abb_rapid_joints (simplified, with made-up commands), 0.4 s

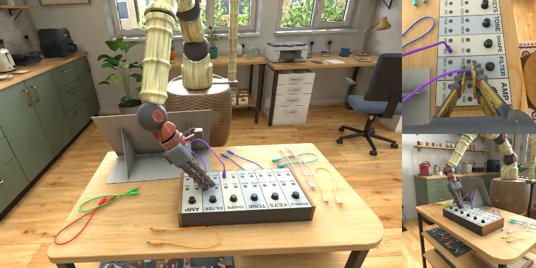R joints 12 37 28 81 42 49 45, 636 11 87, 0 52 -85, 100 0 0, 10. Torso joints 246. Base. Camera 1210 -8 576, -88 1 -48, 3 100 -4
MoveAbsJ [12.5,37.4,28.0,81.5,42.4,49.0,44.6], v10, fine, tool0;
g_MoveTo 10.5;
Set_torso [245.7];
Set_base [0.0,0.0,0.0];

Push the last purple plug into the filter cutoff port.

MoveAbsJ [12.4,37.6,27.9,81.4,41.8,49.5,45.4], v10, fine, tool0;
g_MoveTo 20.6;
Set_base [0.1,0.1,0.0];
